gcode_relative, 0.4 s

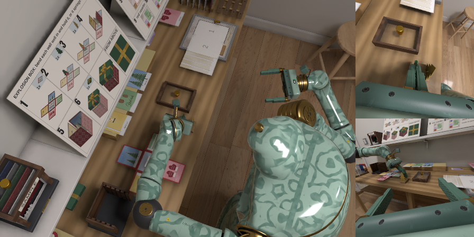R 249 -402 942, 88 48 -7, 48 -87 12, 110. L 502 -163 866, 6 -65 -76, -100 -9 0, 1. Base. Camera 272 429 2077, 18 -43 -88, -91 -42 2

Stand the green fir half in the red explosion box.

T2 G91 G1 X8.6 Y62.4 Z27.7 A2.3 B0.2 C0.1 S0.0
